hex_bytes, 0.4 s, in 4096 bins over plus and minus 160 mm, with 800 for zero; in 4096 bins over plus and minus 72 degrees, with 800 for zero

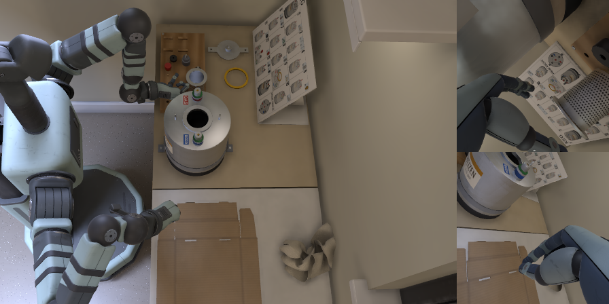R -60 1216 329, 0 100 0, 74 0 68, 0, tips 13 37 104, 14 46 105, 5 37 57, -8 35 50. L -21 1360 846, 60 20 77, -79 2 61, 81, tips 13 8 104, 20 -88 105, 5 -87 106, -8 -34 55. Base. Camera 2264, 8 91 40, 100 -9 0

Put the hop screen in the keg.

800800800800800800FE98008008008008008008008008008008008008008008008008008004197FE81B7F97B87F67F7806A285ED800800800800800800
